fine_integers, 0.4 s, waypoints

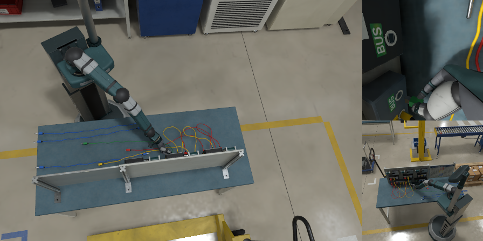R 786 215 947, 93 38 5, 9 -9 -99, 0, tips 15 36 123, 16 59 125, 7 45 63. Base. Camera 1080 -192 2802, -23 31 -92, 60 79 11
78650,21469,94659,-13887,8228,-10274,27,1530,3645,12338,1631,5856,12491,663,4489,6275,0,0,0

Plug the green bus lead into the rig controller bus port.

78880,21168,94605,-13938,8215,-10288,0,2044,6821,10742,2216,2649,10780,656,4463,6334,19,0,2
